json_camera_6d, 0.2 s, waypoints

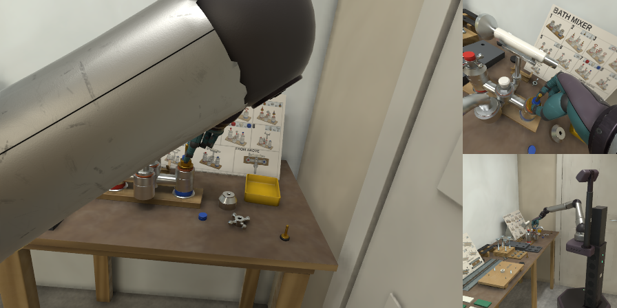R -111 3 715, -42 84 33, -11 -41 90, 8, tips 17 30 125, 16 61 125, 7 45 63, -10 43 56, -22 42 51. Base. Camera 407, 12 -92 -36
{"arm": {"position": [-0.111, 0.003, 0.715], "rotation": [-0.900, -0.343, -0.270, -0.114, -0.413, 0.904], "gripper": 0.008, "thumb": [0.017, 0.030, 0.125], "index": [0.016, 0.061, 0.125], "middle": [0.007, 0.045, 0.063], "ring": [-0.010, 0.043, 0.056], "little": [-0.022, 0.042, 0.051]}, "base": [0.000, 0.000, 0.000]}

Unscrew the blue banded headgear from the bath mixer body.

{"arm": {"position": [-0.110, 0.004, 0.715], "rotation": [-0.905, -0.365, -0.219, -0.057, -0.407, 0.912], "gripper": 0.013, "thumb": [0.017, 0.026, 0.125], "index": [0.015, 0.065, 0.125], "middle": [0.006, 0.045, 0.063], "ring": [-0.010, 0.042, 0.056], "little": [-0.021, 0.042, 0.051]}, "base": [0.000, 0.000, 0.000]}
